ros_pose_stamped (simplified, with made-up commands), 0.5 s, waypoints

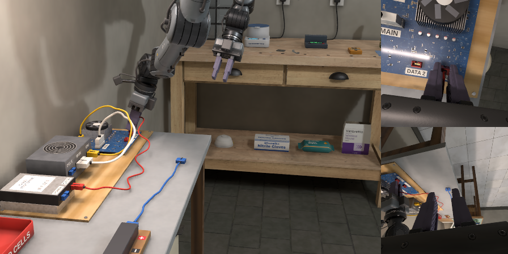R 145 -240 185, 16 56 -81, -99 5 -16, 27. L 398 -83 44, 34 3 -94, 9 -100 0, 14. Base. Camera -165 1338 562, 24 -92 -33, -97 -25 0
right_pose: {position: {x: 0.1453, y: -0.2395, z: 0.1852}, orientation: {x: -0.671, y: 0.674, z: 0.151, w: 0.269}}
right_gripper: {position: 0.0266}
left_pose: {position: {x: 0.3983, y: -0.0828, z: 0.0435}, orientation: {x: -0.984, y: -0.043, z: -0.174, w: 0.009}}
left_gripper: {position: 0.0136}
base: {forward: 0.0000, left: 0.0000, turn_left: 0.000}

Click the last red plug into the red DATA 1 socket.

right_pose: {position: {x: 0.1445, y: -0.2395, z: 0.1852}, orientation: {x: -0.671, y: 0.674, z: 0.151, w: 0.269}}
left_pose: {position: {x: 0.3913, y: -0.0745, z: 0.0239}, orientation: {x: -0.986, y: -0.042, z: -0.163, w: 0.015}}
left_gripper: {position: 0.0002}
